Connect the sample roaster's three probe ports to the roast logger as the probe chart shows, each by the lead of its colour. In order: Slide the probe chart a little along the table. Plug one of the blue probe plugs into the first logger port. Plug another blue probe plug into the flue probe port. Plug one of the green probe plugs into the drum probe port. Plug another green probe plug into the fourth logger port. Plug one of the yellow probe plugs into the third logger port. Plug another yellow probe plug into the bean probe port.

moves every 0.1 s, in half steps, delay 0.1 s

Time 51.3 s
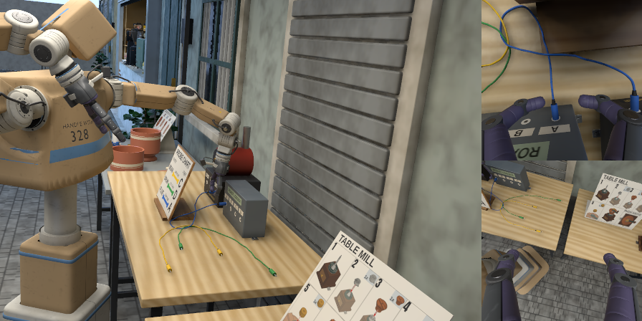C513 R426560544554581525550493414126t500426646i500574647e338511498 L487653724479598497479498598045t500531630i500469630e453560722

L507500396499530512500
L503500394500536507500
L495502395502542501500
L486504393501550496500
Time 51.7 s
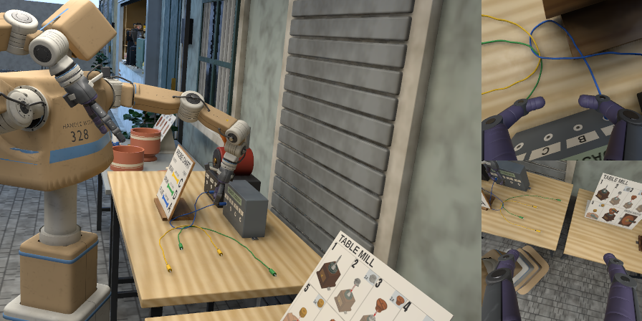C513 R426560544554581525550493414126t500426646i500574647e337511498 L488654702473596504504497600045t500531630i500469630e459562704

L474504390497558488500e502476497
L464502387491566481500
L452502393486570475500
L445502396482574474500
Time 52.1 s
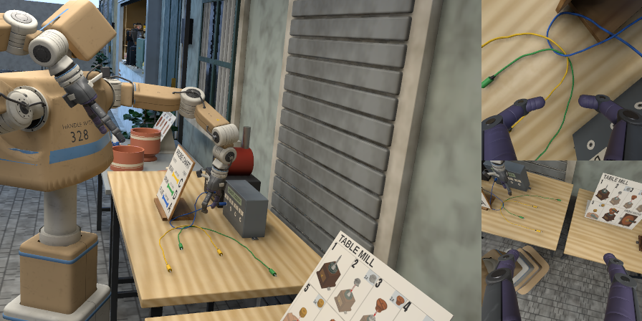C513 R425560544554581525550493414126t500426646i500574647e337511498 L482655679489599509548497587045t500531630i500469630e459558706

L439504401476574475500
L438506408471572479500
L438508418469566482500e494510522
L443514429471560486500
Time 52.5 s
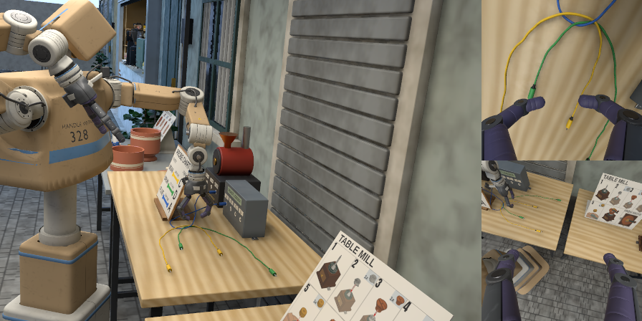C513 R425560544554581525550493414126t500426646i500574647e338511498 L471657658506599492585499552045t500531630i500469630e458559709

L454522441474550491500
L466532455479538495500
L482530474487522498500
L491526489491510499500
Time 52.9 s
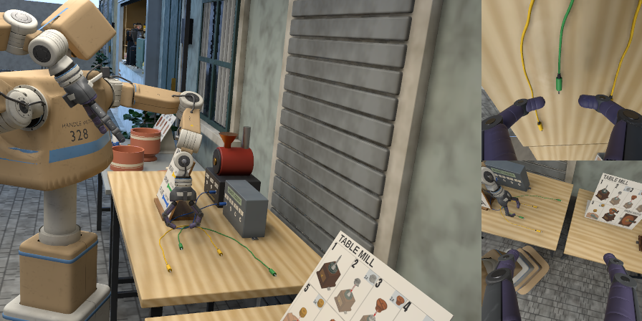C513 R425560544554581525550493414126t500426646i500574647e338510498 L464663648507597476597500526045t500531630i500469630e457565710

L496514499
hold
L499498502500500500500
L499498502
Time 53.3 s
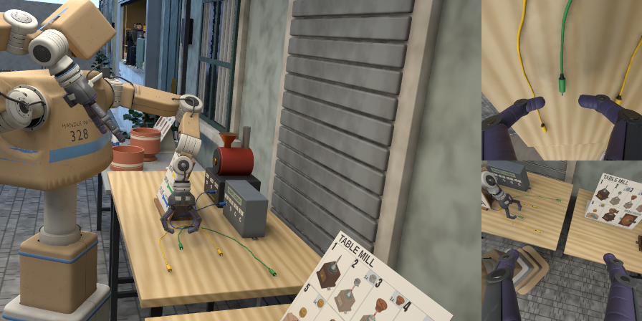C513 R425560544554581525550493414126t500426646i500574647e338510498 L463665647507597475597500525045t500531630i500469630e457566711

L499500502t500493500i500505500
L500512497
L502526494500502500500i500505500
L501536491500504500500t500497500i500505500
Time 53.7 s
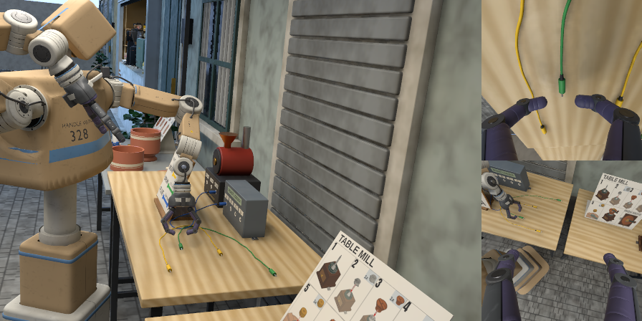C513 R425560544554581525550493414126t500426646i500574647e338510498 L464668646506597475597500524034t500525630i500474630e457568709

L501538491i500505500
L500534493t500498500i500505500
L501528496t500503500i500505500
L500520500i500505500
